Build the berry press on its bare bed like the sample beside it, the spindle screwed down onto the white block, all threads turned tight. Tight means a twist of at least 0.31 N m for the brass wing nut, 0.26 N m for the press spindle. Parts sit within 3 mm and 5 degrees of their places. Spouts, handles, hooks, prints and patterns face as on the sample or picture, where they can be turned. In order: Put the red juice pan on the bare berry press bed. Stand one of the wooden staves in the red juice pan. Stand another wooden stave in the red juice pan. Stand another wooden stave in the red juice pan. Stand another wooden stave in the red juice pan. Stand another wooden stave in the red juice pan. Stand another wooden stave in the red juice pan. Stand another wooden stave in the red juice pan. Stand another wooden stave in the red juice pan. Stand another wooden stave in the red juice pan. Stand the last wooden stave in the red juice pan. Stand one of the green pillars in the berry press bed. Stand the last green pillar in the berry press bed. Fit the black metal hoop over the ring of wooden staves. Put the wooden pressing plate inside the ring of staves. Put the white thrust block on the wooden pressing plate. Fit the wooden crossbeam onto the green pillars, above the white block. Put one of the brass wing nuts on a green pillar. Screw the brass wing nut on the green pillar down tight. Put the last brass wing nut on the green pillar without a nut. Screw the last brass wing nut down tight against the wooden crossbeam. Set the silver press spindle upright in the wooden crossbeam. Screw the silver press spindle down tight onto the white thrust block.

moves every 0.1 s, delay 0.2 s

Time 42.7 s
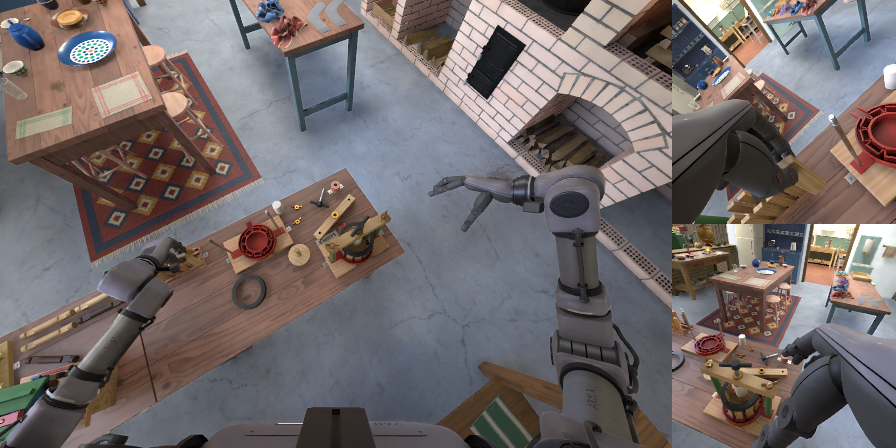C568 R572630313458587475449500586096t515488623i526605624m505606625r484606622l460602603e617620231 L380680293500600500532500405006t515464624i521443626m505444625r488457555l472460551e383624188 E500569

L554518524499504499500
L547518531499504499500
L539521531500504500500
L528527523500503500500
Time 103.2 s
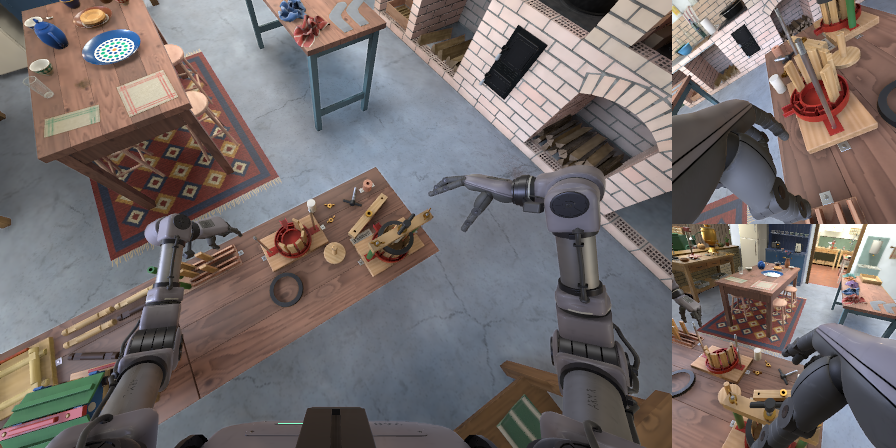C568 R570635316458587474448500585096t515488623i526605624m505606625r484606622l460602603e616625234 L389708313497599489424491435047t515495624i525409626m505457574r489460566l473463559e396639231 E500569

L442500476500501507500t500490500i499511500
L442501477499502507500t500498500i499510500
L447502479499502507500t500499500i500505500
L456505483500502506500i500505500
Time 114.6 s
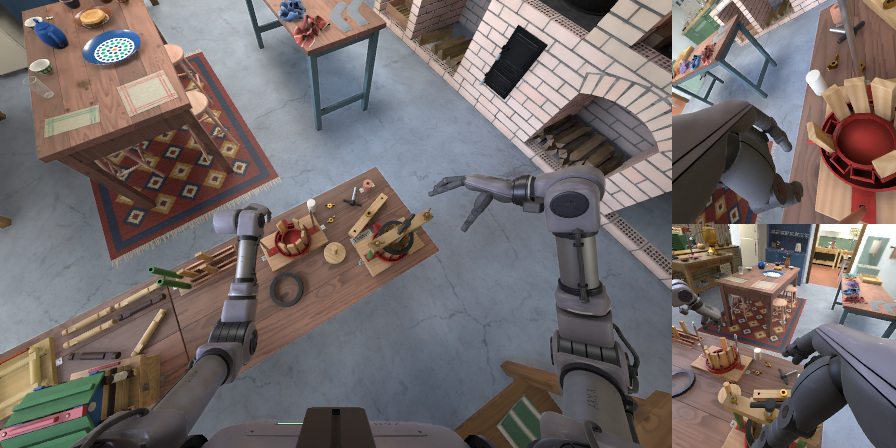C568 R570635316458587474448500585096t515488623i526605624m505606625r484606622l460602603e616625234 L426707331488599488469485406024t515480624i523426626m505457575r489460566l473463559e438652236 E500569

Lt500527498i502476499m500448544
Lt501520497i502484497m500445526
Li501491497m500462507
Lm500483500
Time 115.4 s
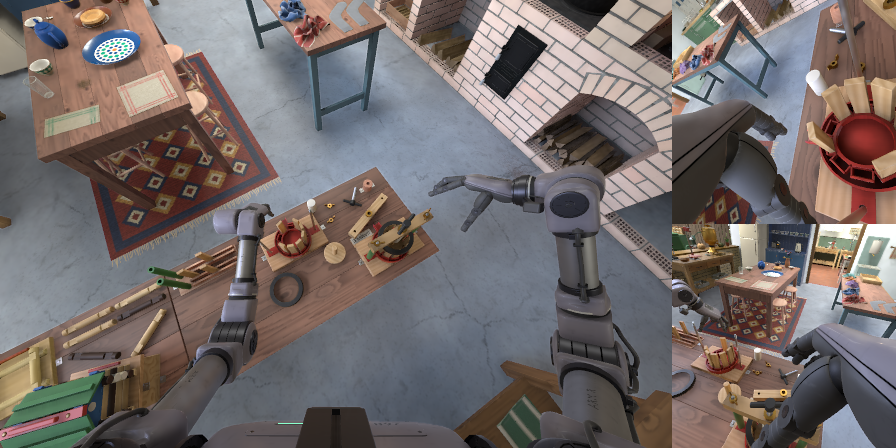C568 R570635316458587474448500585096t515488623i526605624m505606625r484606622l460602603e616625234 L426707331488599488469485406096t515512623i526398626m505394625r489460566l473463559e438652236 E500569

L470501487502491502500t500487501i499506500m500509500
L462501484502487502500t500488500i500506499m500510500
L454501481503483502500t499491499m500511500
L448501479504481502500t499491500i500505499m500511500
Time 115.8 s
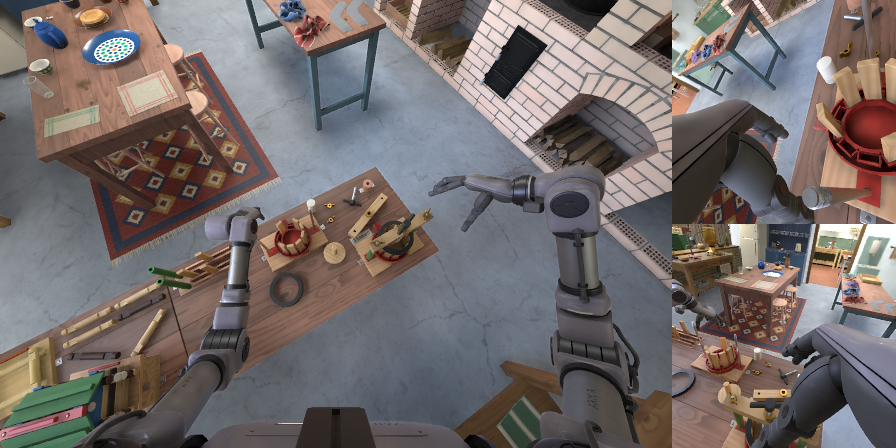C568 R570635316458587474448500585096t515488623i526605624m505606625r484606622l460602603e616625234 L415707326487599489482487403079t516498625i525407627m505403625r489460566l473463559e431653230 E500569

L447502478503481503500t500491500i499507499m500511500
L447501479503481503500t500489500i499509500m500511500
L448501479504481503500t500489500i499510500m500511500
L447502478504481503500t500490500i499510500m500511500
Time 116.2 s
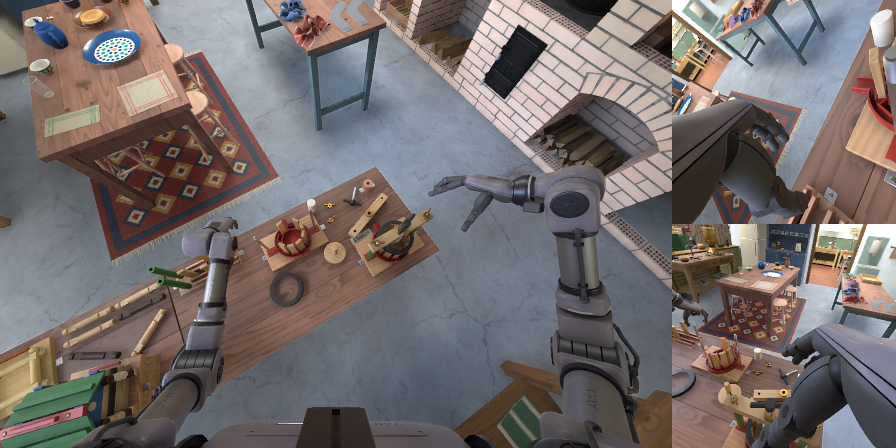C568 R570634316458587474448500585096t515488623i526605624m505606625r484606622l460602603e616625234 L392707317487599490511492401056t515487625i524415625m505417625r489460566l473463559e416652219 E500569

L448502478503482503500t500492500i499511500m500511500
L453503481503483503500t500498500i499507500m500505500
L462507485503486502500t500497500i500505500m500504500
L474511489502490502500t500499500i500501500
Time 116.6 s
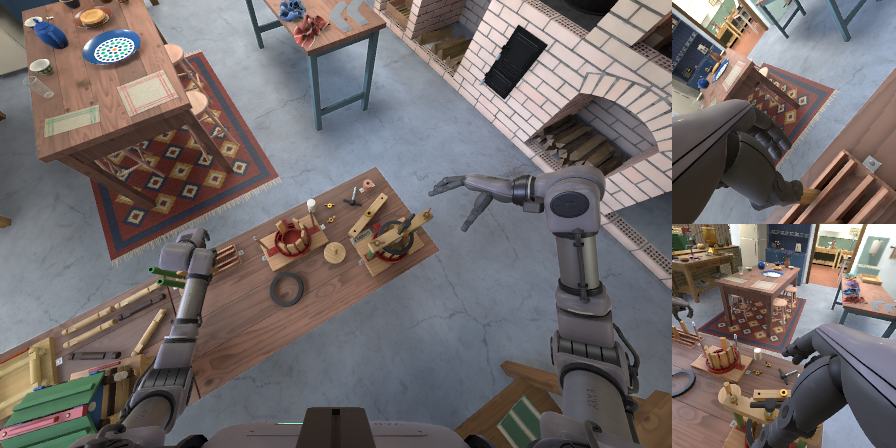C568 R570634316458587474448500585096t515488623i526605624m505606625r484606622l460602603e616625234 L369708308485599492538498408034t515477625i523427626m505430625r489460566l473463559e404647211 E500569

L487514494501494501500t500493499i500504499m500505499r500500499l500499499
L495514498500497501500t500499500i500501500m500501500r500500501l500499500
L500509500i500502500m500499500
Lr500500501l500500501
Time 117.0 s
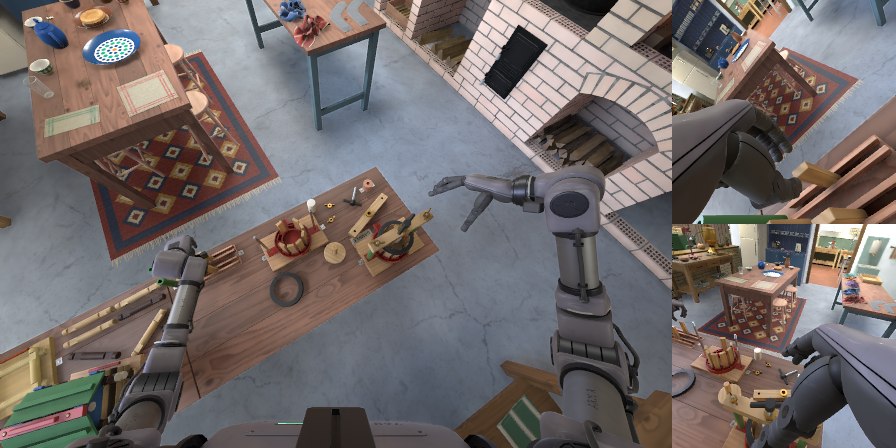C568 R570635316458587474448500585096t515488623i526605624m505606625r484606622l460602603e616625234 L362714304485598492547500412026t515473624i522431625m505433625r489460565l473462559e403647211 E500569

hold
hold
L499504500500499500500t500496500i500503500m500504500
L498508501500498500500t500494500i500505500m500505500
L498511501t500494500i500505500m500505500
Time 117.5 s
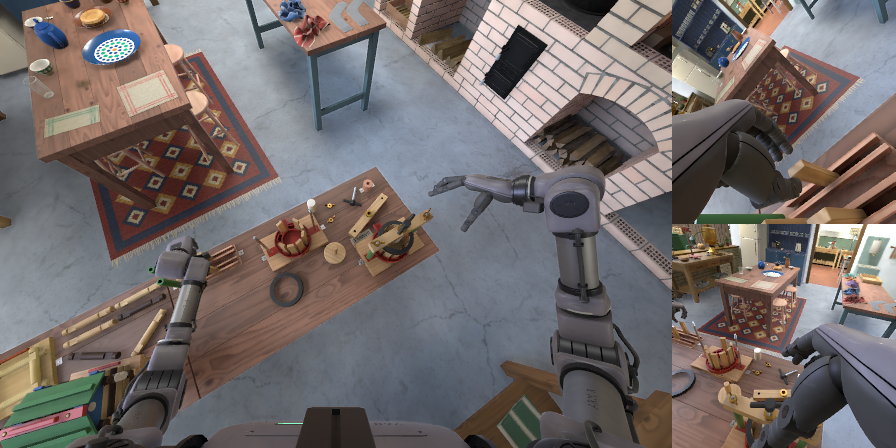C568 R570635316458587474448500585096t515488623i526605624m505606625r484606622l460602603e616625234 L362715304484598492548500412029t515475625i522431625m505431625r489460566l473462560e404647211 E500569

L499511500t500495500i500505500m500505500
L500511499t500495500i500505500m500505500
L500510500t500495500i500505500m500505500
L500507501t500495500i499505500m500505500
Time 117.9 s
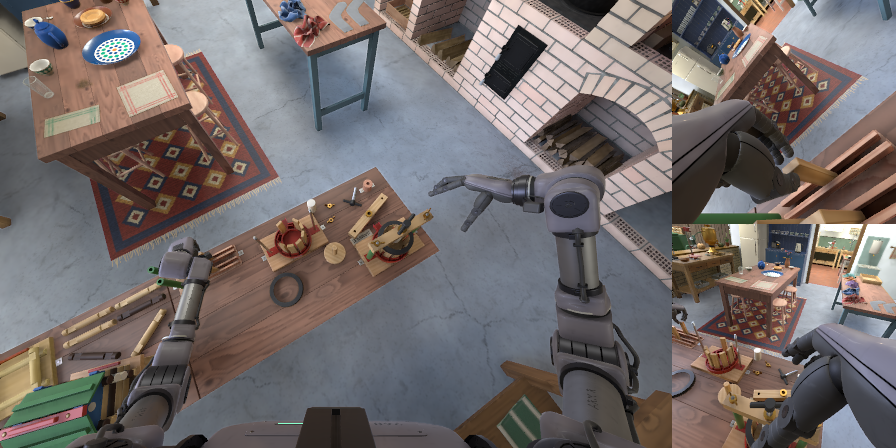C568 R570635316458587474448500585096t515488623i526605624m505606625r484606622l460602603e616625234 L362719304484598492549500413016t515468625i522437625m505438625r489460566l473462560e406648214 E500569

L500504500t500495500i499505500m500505500
L500502499t500498499i500501499m500501499
L500502499t501491497i500504498m500503498r500500498l500500499
Lt502483493i499507497m500506496r500500497l500500497
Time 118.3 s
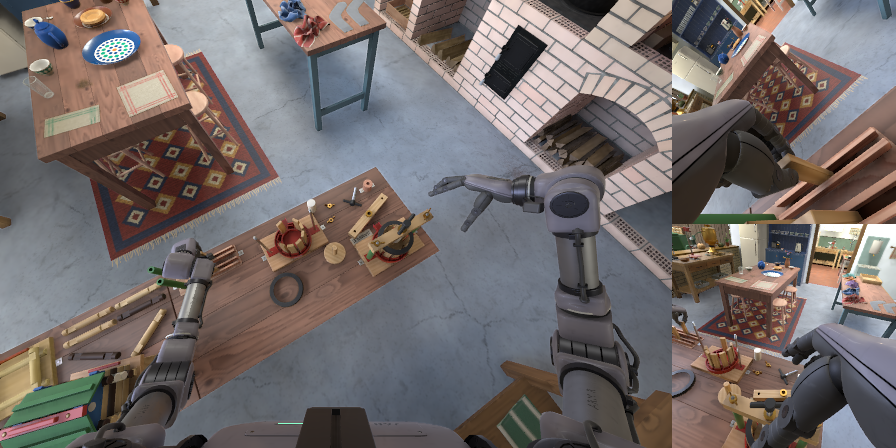C568 R570635316458587474448500585096t515488623i526605624m505606625r484606622l460602603e616625234 L362722305484598492549501413008t515465625i521442626m505442626r489460566l473462560e407649215 E500569

Lt502479492i499510497m500509496r500500497
L500499499r500500497
L500491499500501500500i499510496r500500497l500500498
L501482501500503500500r500500497l500500498
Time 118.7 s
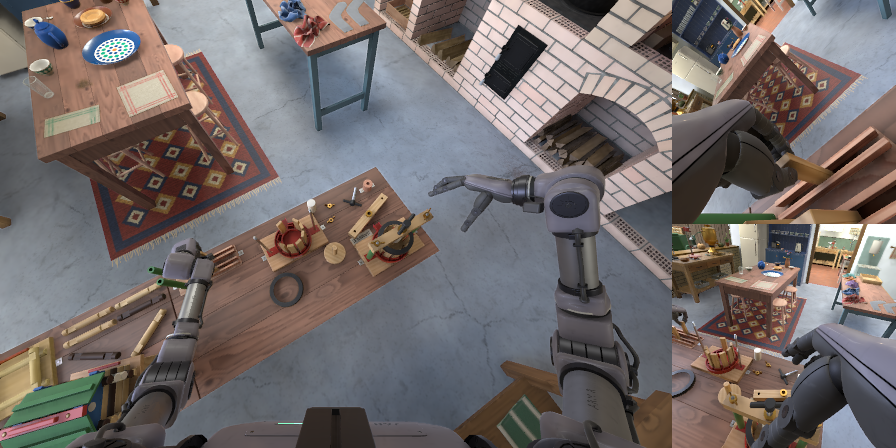C568 R570635316458587474448500585096t515488623i526605624m505606625r484606622l460602603e616625234 L362722305484598492549500413006t515463624i521442625m505442625r489460563l473462557e407649215 E500569

L506477504500509500500t503481493r500500497l500500498
L513479508500515500500r500499497l500500498
L521485512500522500500
L528491517500526499500r500499497l500499498
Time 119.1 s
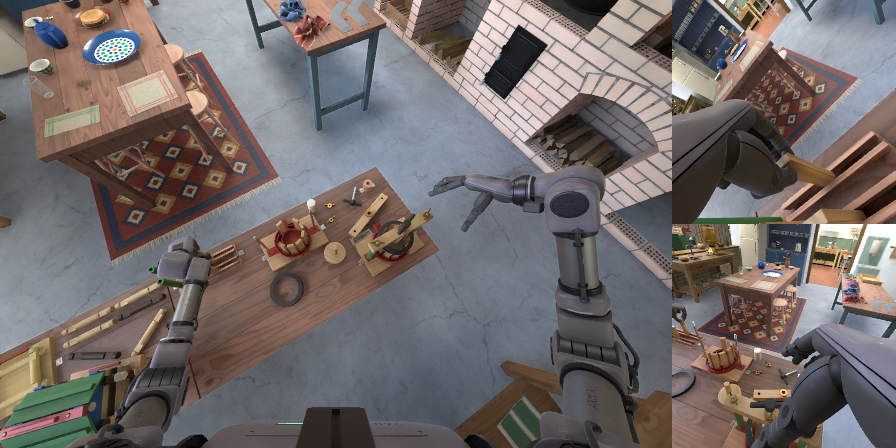C568 R570634316458587474448500585096t515488623i526605624m505606625r484606622l460602603e616625234 L363714306483598493540501409006t515463624i521442625m505442625r489460560l473462555e403647211 E500569

L532494520500529499500
L533495520501530499500
L534495520501531499500r500499499l500499498
L535495519500532499500
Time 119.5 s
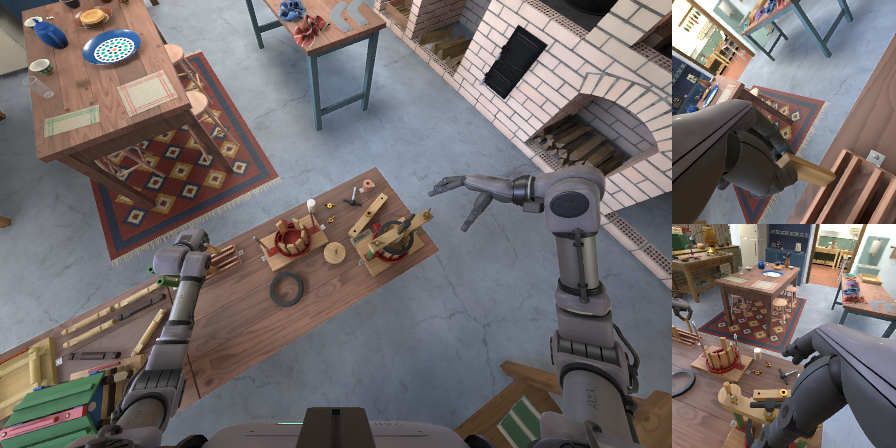C568 R570635316458587474448500585096t515488623i526605624m505606625r484606622l460602603e616625234 L375711313482598500502500400006t515463624i521442625m505443625r488458556l473461553e404647213 E500569

L535495517500531499500
L536495515500531499500
L537495512500531500500
L538495511500531499500
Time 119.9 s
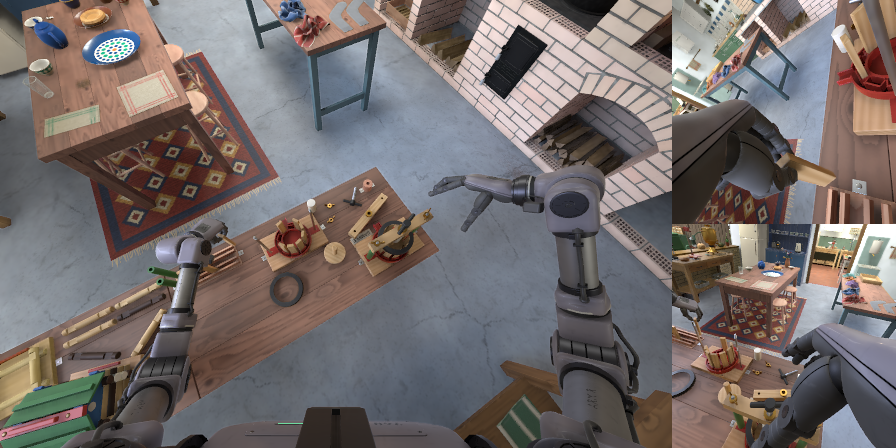C568 R570635316458587474448500585096t515488623i526605624m505606625r484606622l460602603e616625234 L391709321485598508456501410006t515463624i521442625m505443625r488457556l472460551e406647221 E500569

L539495508500532499500
L538495506500531499500
L539496504500531499500
L539496503500531499500
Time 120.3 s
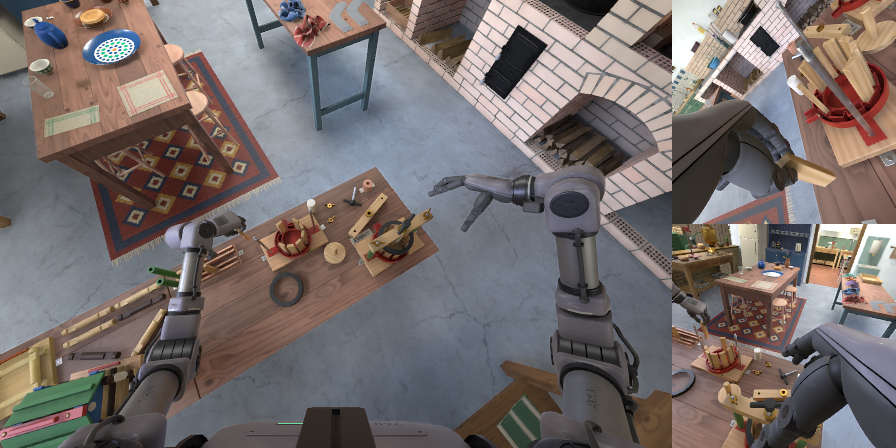C568 R570635316458587474448500585096t515488623i526605624m505606625r484606622l460602603e616625234 L407706326490598515420501440006t515463624i521442625m505443625r488457556l472460551e411647231 E500569

L538496502499531500500
L536497501499529500500
L532501502500525500500
L525507501500520500500
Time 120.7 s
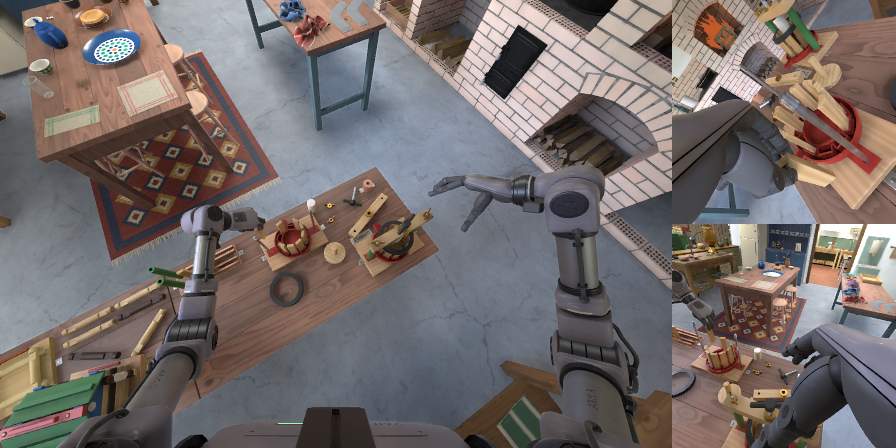C568 R570635316458587474448500585096t515488623i526605624m505606625r484606622l460602603e616625234 L424705327498598518402501482006t515463624i521442625m505443625r488457556l472460551e420647242 E500569

L515512501499513500500
L506514500499508500500
L501509499
L500503500500501500500
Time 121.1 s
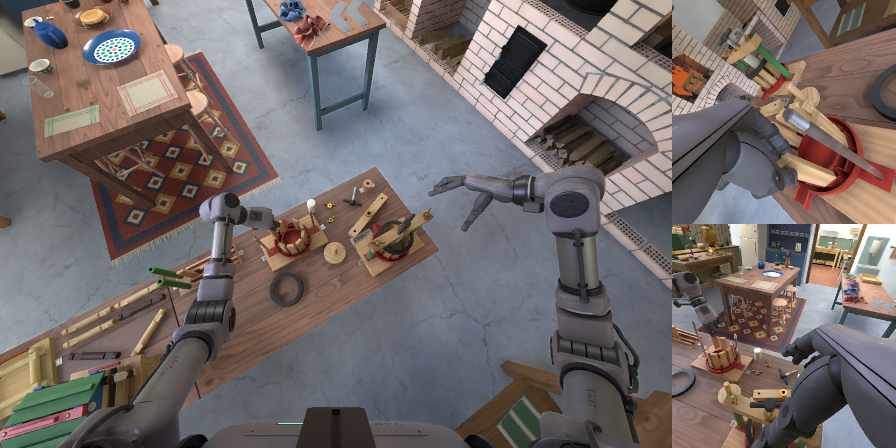C568 R570634316458587474448500585096t515488623i526605624m505606625r484606622l460602603e616625234 L433708328503598517400501508006t515463624i521442625m505443625r488457556l472460551e426645250 E500569

hold
hold
hold
L502501500
L504501500
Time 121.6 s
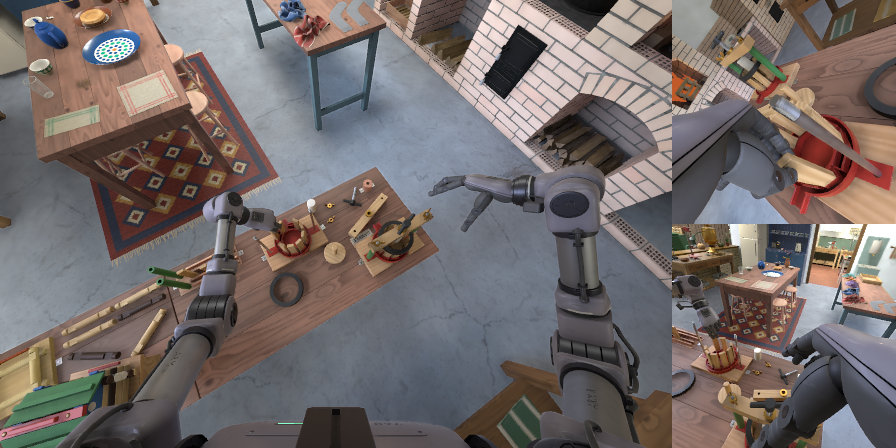C568 R570635316458587474448500585096t515488623i526605624m505606625r484606622l460602603e616625234 L434710328503598517401501511006t515463624i521442625m505443625r488457556l472460551e426644250 E500569

L506501501
L505502501
L502503500
L500503500
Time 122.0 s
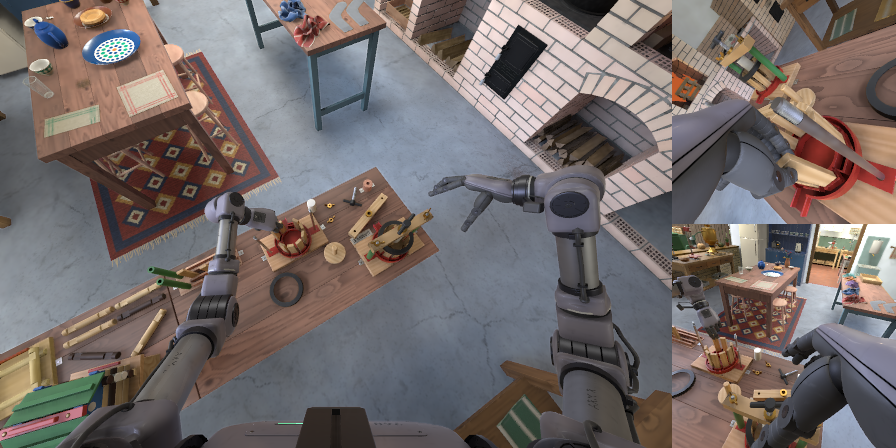C568 R570635316458587474448500585096t515488623i526605624m505606625r484606622l460602603e616625234 L436710328503599517401501511006t515463624i521442625m505443625r488457556l472460551e428644251 E500569

L500504500
L500505500
L500506500
L500505500
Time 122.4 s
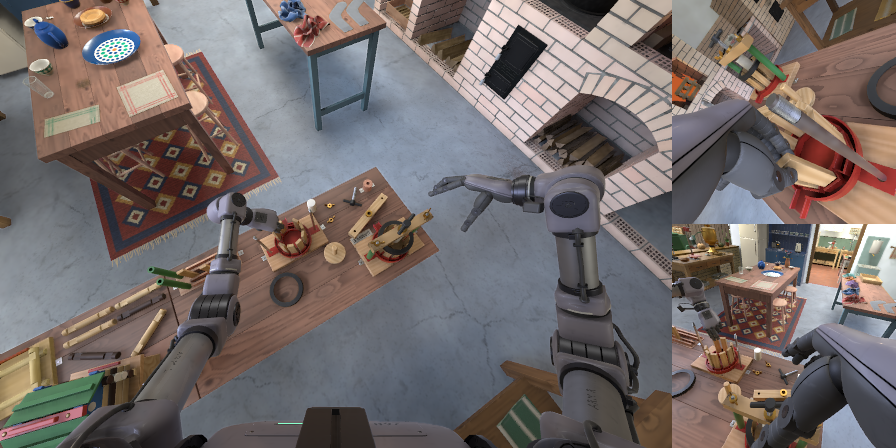C568 R570634316458587474448500585096t515488623i526605624m505606625r484606622l460602603e616625234 L436712328503598517401501511006t515463624i521442625m505443625r488457556l472460551e428644251 E500569

L500505500
L500506500
L500506501
L500506500
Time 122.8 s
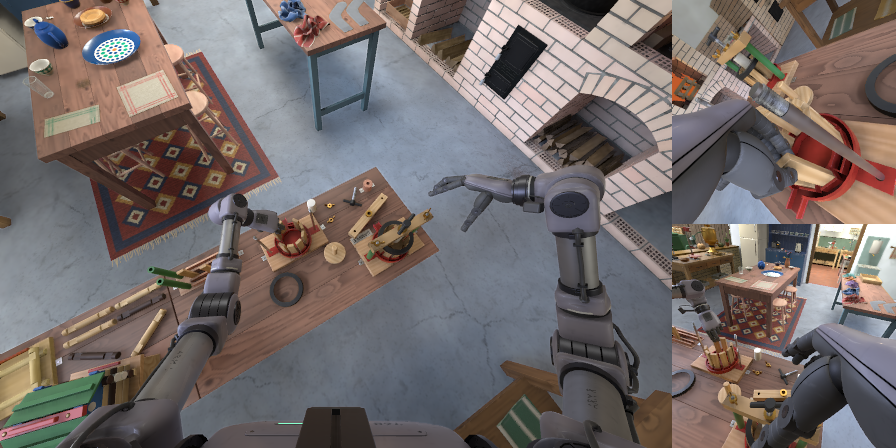C568 R570635316458587474448500585096t515488623i526605624m505606625r484606622l460602603e616625234 L436715328503599517401501511006t515463624i521442625m505443625r488457556l472460551e428644252 E500569

L500505500
hold
L500501500
hold
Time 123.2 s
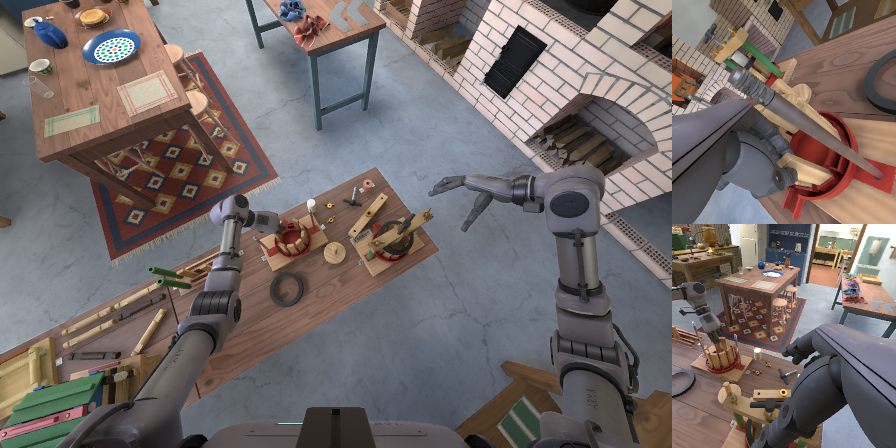C568 R570635316458587474448500585096t515488623i526605624m505606625r484606622l460602603e616625234 L436717328503598517401501511006t515463624i521442625m505443625r488457556l472460551e429643253 E500569

hold
Lt501490497i500505498m500504498
L500500500t500499500i500501500m500501500
Lt500501500i500499500m500499500
hold
Lt500500499i500499500m500499500
L500499500t500501500i500499500m500499500
L500490500500499500500t500505500i500495500m500495500
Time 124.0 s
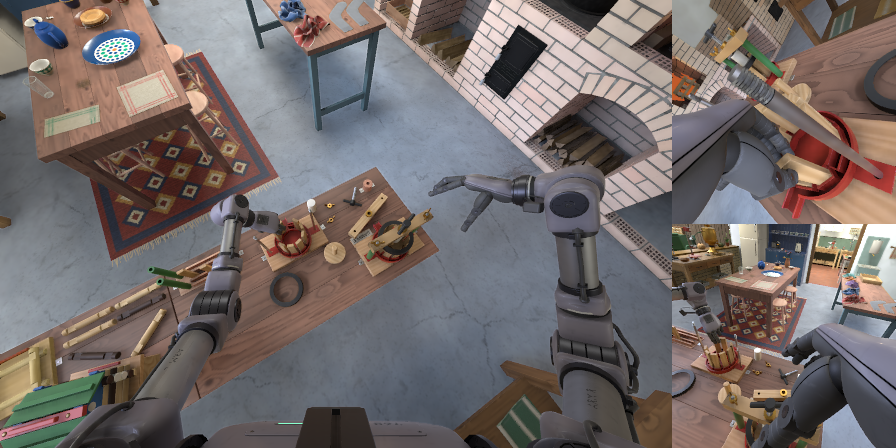C568 R570635316458587474448500585096t515488623i526605624m505606625r484606622l460602603e616625234 L436717328503598517401501511010t515465624i522441625m505441625r488457556l472460551e429643253 E500569

L499480499500497500500t500510500i501491500m500491500r500502505l500501504
L493475497499492499500r500501505l501502505
L484474496499485498500t500505500m500495500r500500506l501502506
L472476492498477498500r500501506l500501505
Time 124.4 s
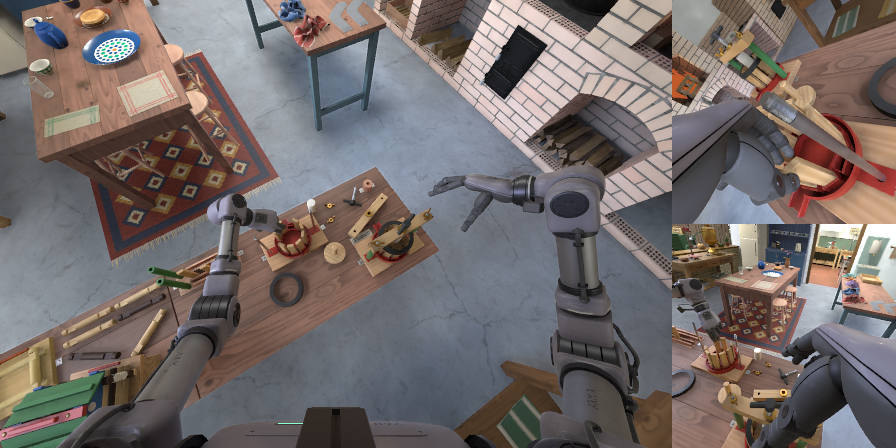C568 R570634316458587474448500585096t515488623i526605624m505606625r484606622l460602603e616625234 L435709328502599517400502505026t515474624i522433625m505433625r488459559l473462554e427646248 E500569

L464480489498472498500
L459482487498469497500r500501503
L457482487498469497500l500500501
L457482488498469498500
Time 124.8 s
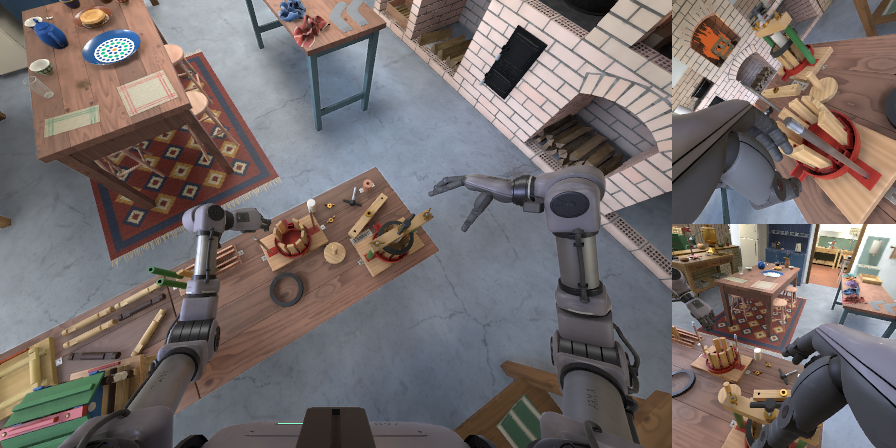C568 R570634316458587474448500585096t515488623i526605624m505606625r484606622l460602603e616625234 L420700323499599515406504465029t515475624i522431625m505431625r489460565l473463559e412648233 E500569

L458483488498469498500
L461484489499471497500
L467486490499476498500
L475489493499483499500
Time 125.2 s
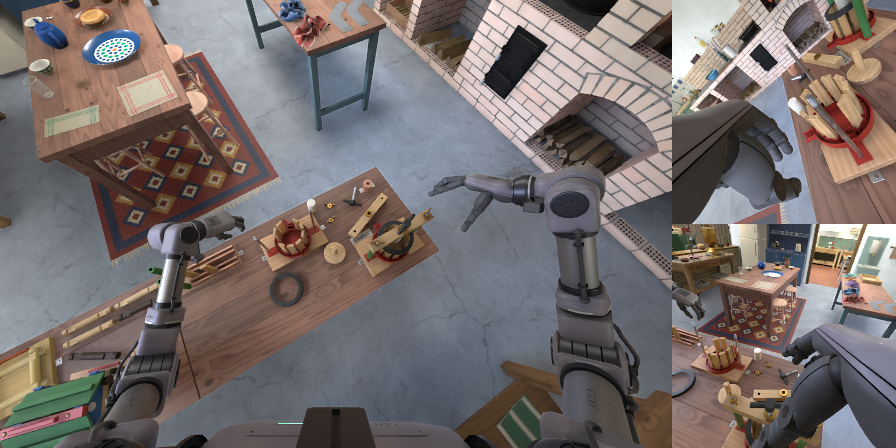C568 R570635316458587474448500585096t515488623i526605624m505606625r484606622l460602603e616625234 L402692318497599511431506427029t515475624i522431625m505431625r489460566l473463559e396642217 E500569

L483493495500489499500
L491497498500495499500
hold
hold
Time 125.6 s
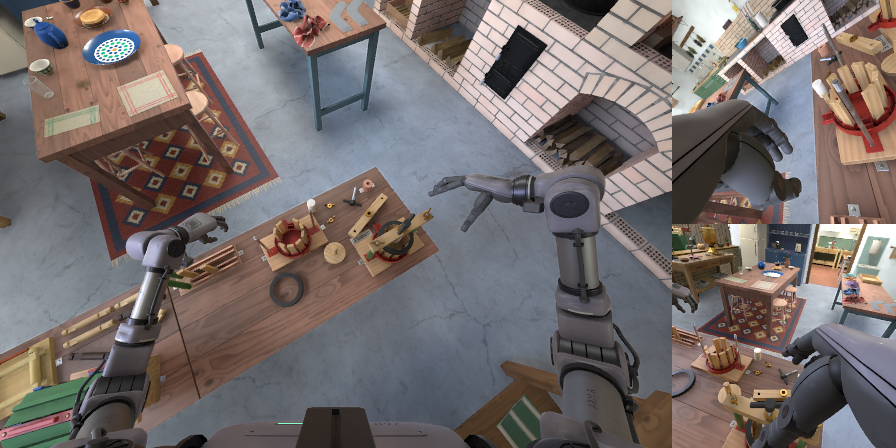C568 R570635316458587474448500585096t515488623i526605624m505606625r484606622l460602603e616625234 L394689315497599510446506416029t515475624i522431625m505431625r489460566l473463559e389638211 E500569

hold
B499500500
B494492500
B487480499
B480469499
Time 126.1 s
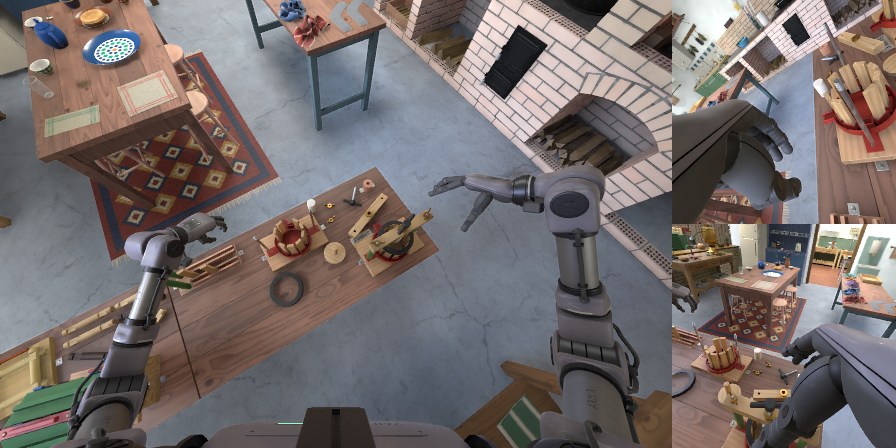C568 R570634316458587474448500585096t515488623i526605624m505606625r484606622l460602603e617625233 L394689315497599510446506416029t515475624i522431625m505431625r489460566l473463559e390638211 E500569

B476464499
B479469499
B487481499
hold
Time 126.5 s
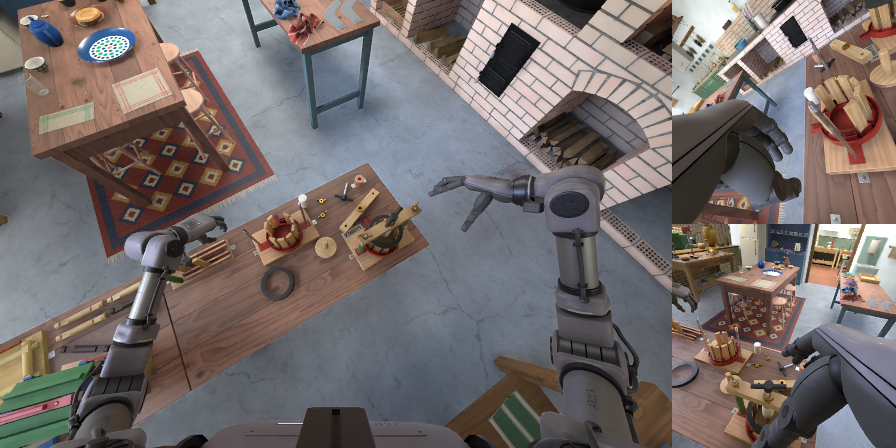C568 R576632309458587474449501586096t515488623i526605624m505606625r484606622l460602603e622622226 L400686311497600509445506417029t515475624i522431625m505431625r489460566l473463559e395635206 E500569

hold
hold
hold
hold
